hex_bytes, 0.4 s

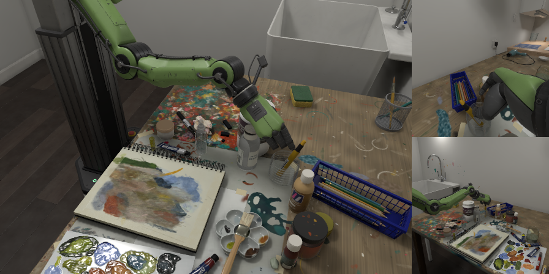R 203 509 571, 59 80 8, 23 -7 -97, 20, tips 15 23 124, 15 71 125, 7 44 73, -10 40 66. Camera 1405, 1 66 75, 100 -1 0

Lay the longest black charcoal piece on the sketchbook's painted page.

89D7CC5D66D3919689CB18008008008008008008017F980F800800800
